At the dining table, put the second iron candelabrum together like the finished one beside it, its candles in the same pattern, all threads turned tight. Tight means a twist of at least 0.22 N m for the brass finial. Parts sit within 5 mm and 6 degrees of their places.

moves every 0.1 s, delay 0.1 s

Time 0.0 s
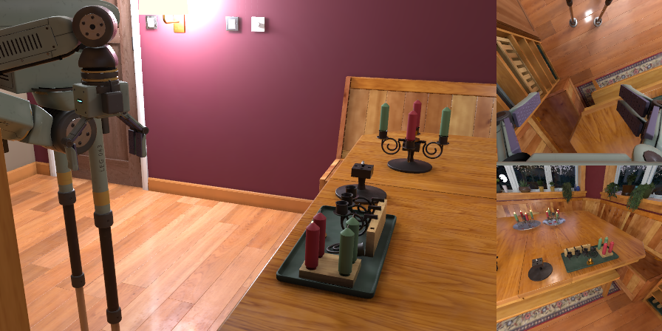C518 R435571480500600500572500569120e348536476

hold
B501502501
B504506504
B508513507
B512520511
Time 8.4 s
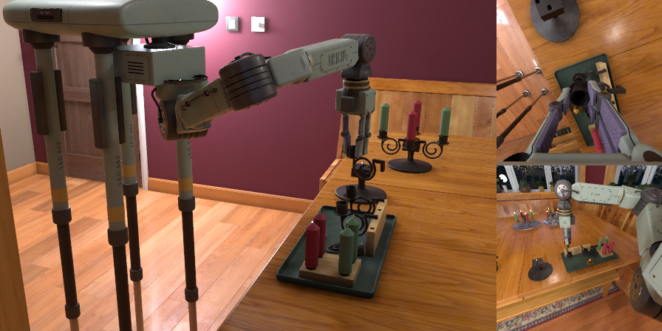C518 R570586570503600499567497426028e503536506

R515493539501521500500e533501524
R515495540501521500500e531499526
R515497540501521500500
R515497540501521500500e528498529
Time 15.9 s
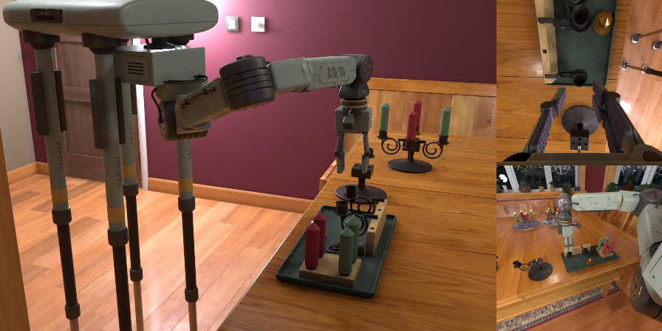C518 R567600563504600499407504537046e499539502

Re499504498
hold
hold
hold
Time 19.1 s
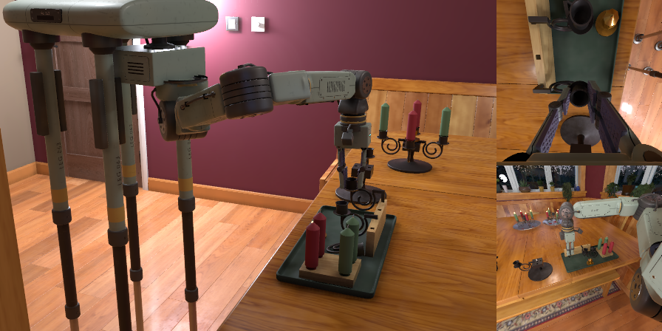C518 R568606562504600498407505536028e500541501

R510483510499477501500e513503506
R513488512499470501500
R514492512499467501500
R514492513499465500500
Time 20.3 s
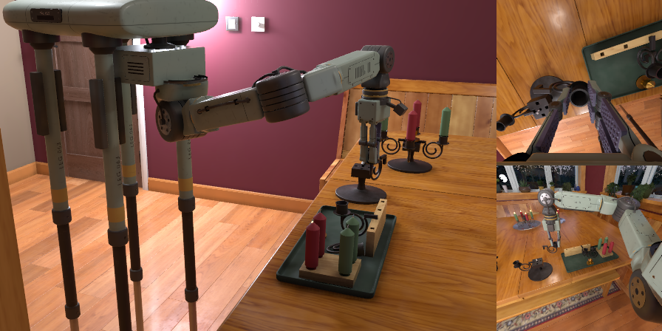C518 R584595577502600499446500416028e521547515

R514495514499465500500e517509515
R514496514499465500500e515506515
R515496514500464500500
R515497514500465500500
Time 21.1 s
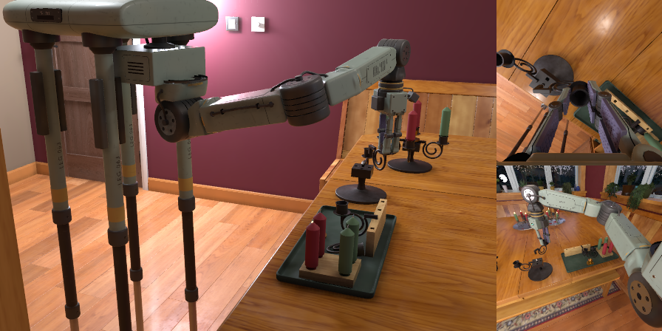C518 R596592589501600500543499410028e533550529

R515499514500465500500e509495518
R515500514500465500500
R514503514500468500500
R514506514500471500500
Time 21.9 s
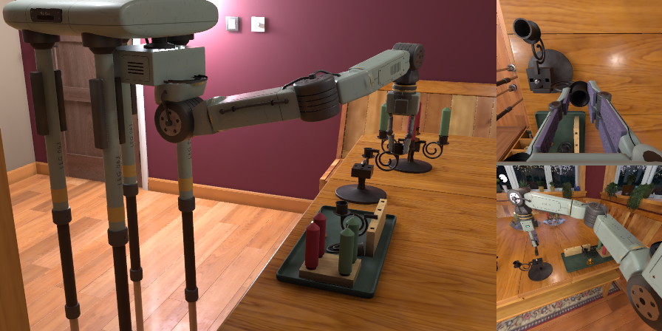C518 R608597599500600500593500463028e540553542

R500507500
hold
R500500500
hold
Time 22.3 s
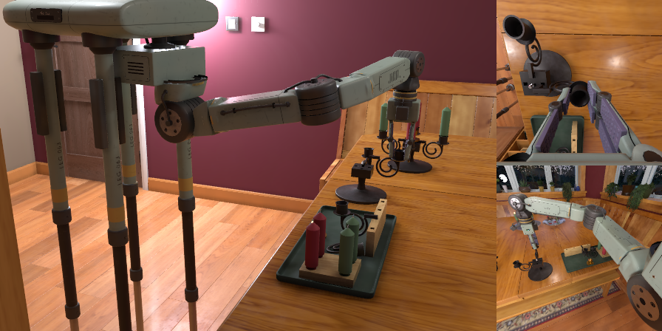C518 R608600600500600500593500464028e540554541

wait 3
R500501500
R499503500
R499505500
R500506500
R500506500
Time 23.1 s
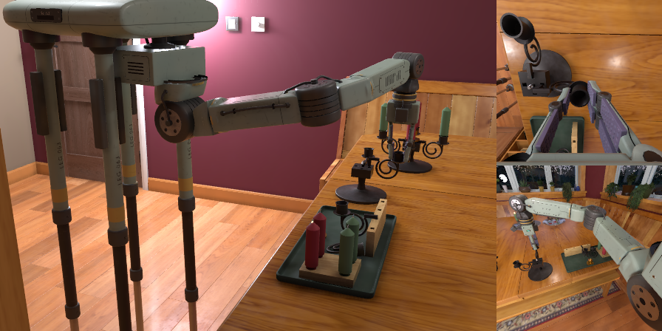C518 R608602600500600500593500464028e540555541

R500505500
R500505499
R500506499
R500506500
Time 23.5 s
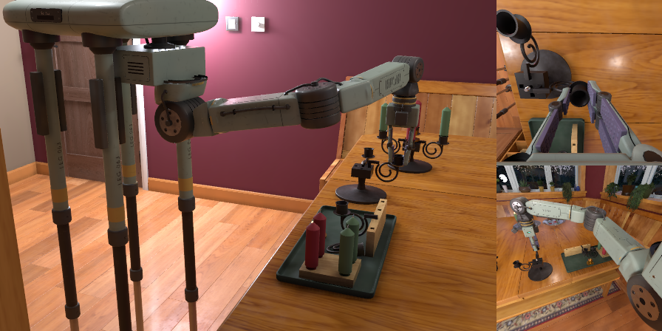C518 R608605599500600500593500464028e540556540

R500506500
R500506500
R500506500
R500504500
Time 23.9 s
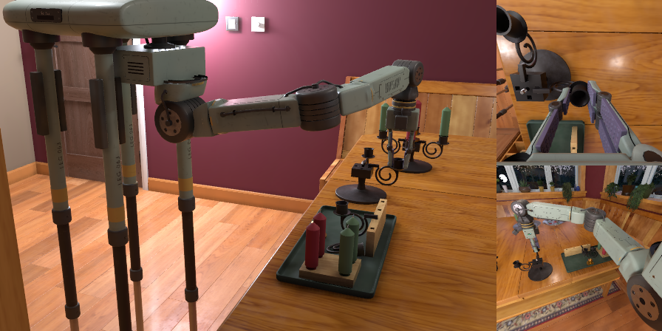C518 R608607600500600500593500464028e541557540

hold
hold
R500500500500500499518
hold
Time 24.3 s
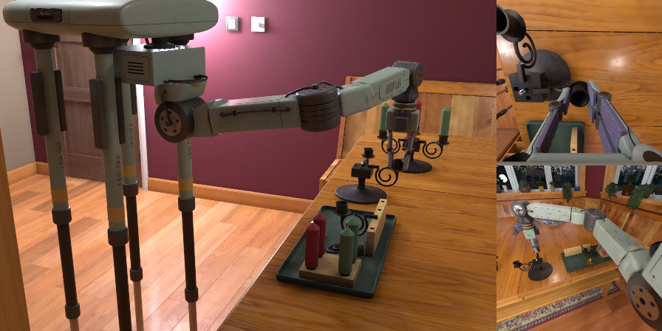C518 R608607599500600500593500464029e541558540

hold
hold
hold
hold
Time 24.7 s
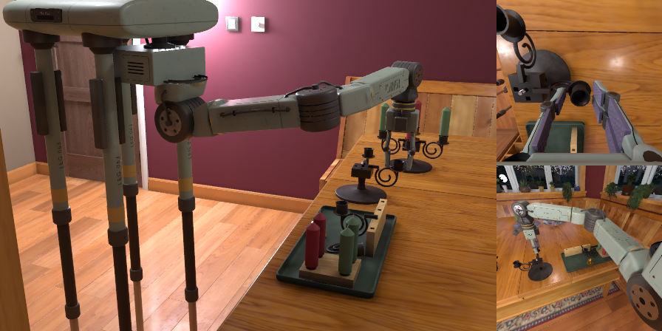C518 R608607599501600500593500464046e540558540

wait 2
R500498500
R500490500
R498481498
R493475492
R486475483
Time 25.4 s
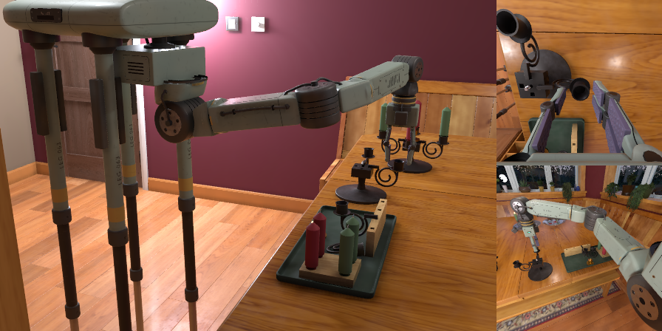C518 R607601598501600500593499464046e539554539

R477482470
R469491460500500500500
R465497455499500499500
R465500456
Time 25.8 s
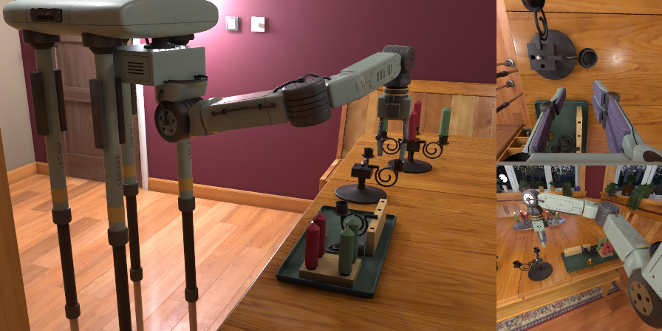C518 R595596584502600500593498464046e529551523

R464501456
R465502456500500500500
R464502454e454492463
R464502454499501500500e451490466
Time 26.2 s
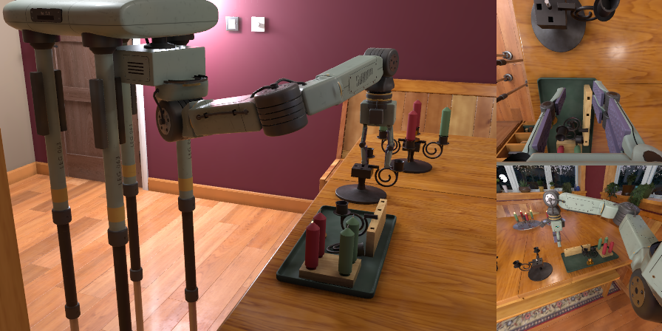C518 R580596565504600499593496464046e512551506

R464501455
R465502456500500500500
R466503457500500500500
R468504459
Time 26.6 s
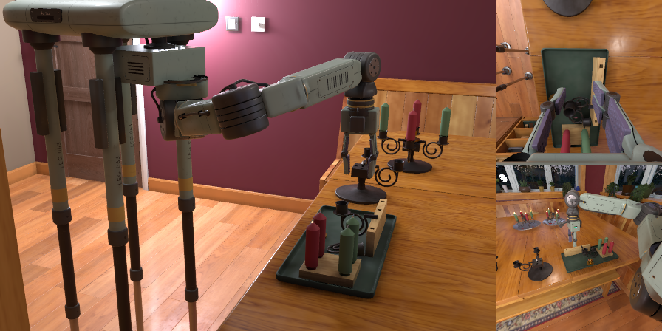C518 R565597547505600499593495463046e491551494

R473507466499500500500
R481510475
R489511486
R494510493
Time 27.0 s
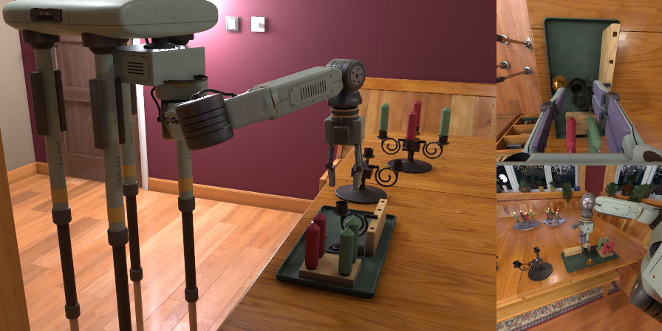C518 R557601536505600498593494463046e478555489

R498506498
hold
hold
hold
hold
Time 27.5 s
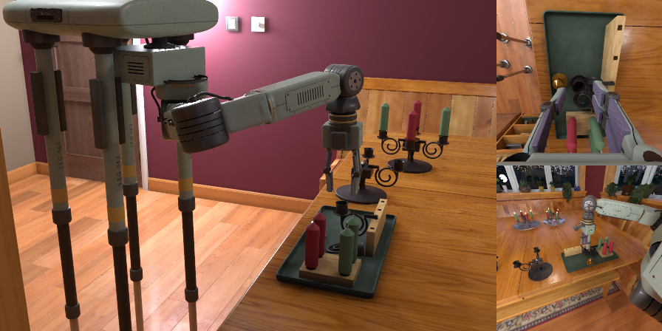C518 R556602535505600498593495463046e478555489

R500507499
R500515499
R501522499501501500500
R501523499
R501521499
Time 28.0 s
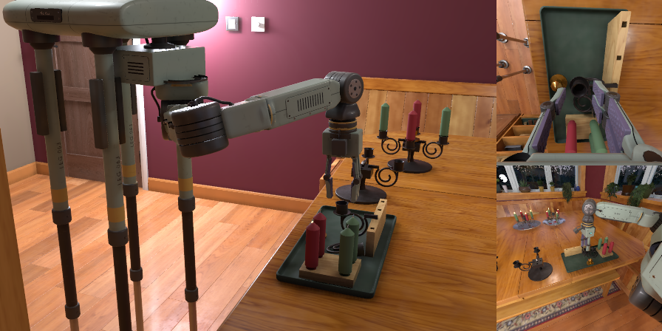C518 R556609535505600499593495463046e477559488

R500515500
R500507500
hold
hold
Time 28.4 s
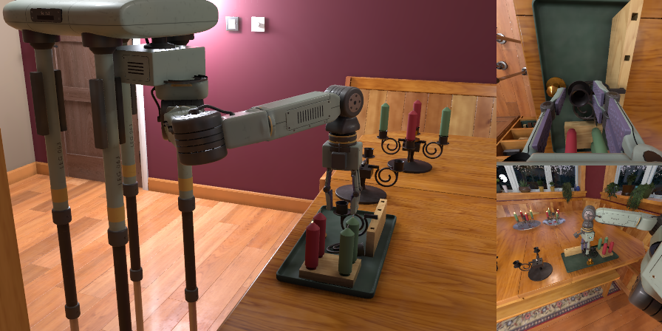C518 R556614535505600499593495463046e477561488

R500500500500500500468
hold
hold
hold
hold
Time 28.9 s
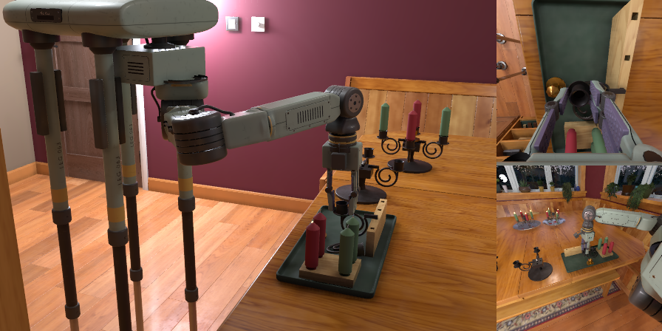C518 R556614535505600499593495463029e477561488

hold
hold
hold
hold
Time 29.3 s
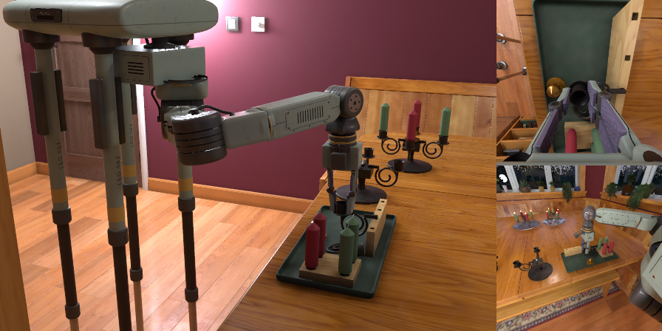C518 R556614535505600499593495463028e477561488

hold
R500494500
R500488500
R500481500
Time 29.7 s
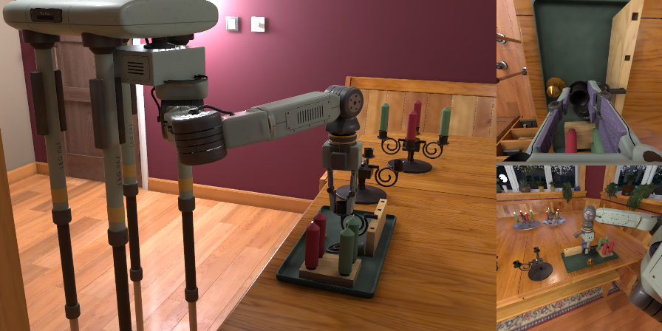C518 R556612535505600499593495463028e477560488

R501476502
R501473513
R502473526
R502480541500500501500
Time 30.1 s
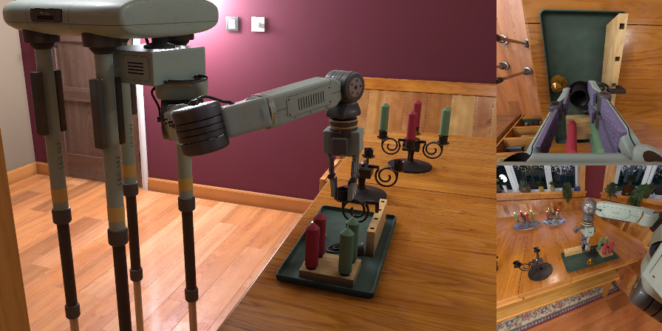C518 R557603538505600499593495462028e481554490

R503487552
R503492556501500501500
R503494557501500501500e540491520
R503495558
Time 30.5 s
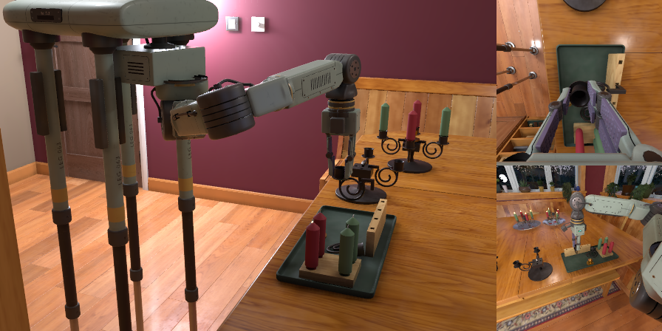C518 R558597560503600499593497462028e496548497

R504496556
R503496555501500501500
R503495556
R503495557501499501500
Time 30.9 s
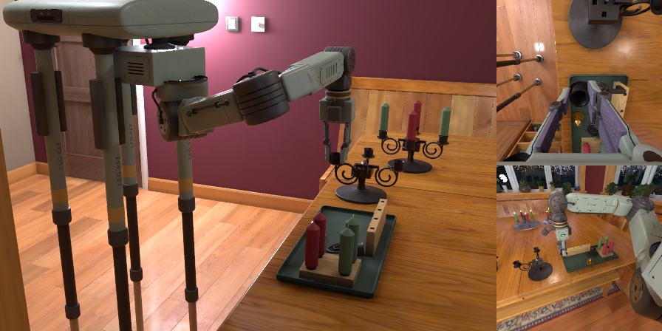C518 R559595583502600499593498462028e513543509

R504495558
R503497556501500501500
R503499553
R503506543
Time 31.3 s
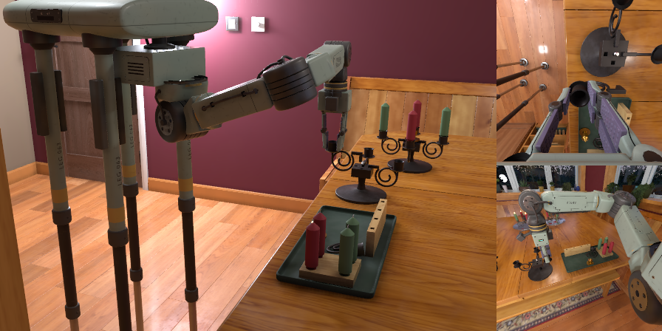C518 R561594607500600500593500463028e527539526

R502512531
R501515516
R500513505
R500508500
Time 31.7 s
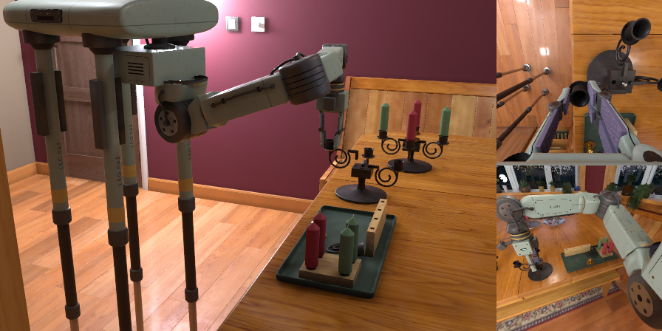C518 R562599618500600500593500463028e532541533

R500503499
hold
hold
hold
